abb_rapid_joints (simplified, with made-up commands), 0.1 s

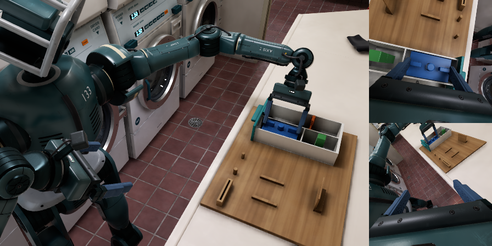R joints 69 37 -26 123 -72 87 10, 345 -62 1306, 5 81 -59, 97 -18 -16, 110. L joints 109 69 -111 57 -52 90 -89, 487 492 1126, 11 -50 -86, -97 -23 1, 95. Torso joints 490. Base. Camera 750 -328 1823, -47 59 -65, 78 63 1
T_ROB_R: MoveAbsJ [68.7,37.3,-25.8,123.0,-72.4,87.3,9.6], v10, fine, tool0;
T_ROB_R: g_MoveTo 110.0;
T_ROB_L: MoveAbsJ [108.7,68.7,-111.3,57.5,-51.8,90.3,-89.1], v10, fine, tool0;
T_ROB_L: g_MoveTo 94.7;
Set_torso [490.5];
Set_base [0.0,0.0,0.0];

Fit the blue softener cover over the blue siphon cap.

T_ROB_R: MoveAbsJ [68.7,37.3,-25.9,122.9,-72.4,87.3,9.6], v10, fine, tool0;
T_ROB_L: MoveAbsJ [108.1,68.7,-111.3,57.4,-51.7,89.9,-89.4], v30, fine, tool0;
T_ROB_L: g_MoveTo 106.7;
Set_base [-0.1,-0.2,0.0];
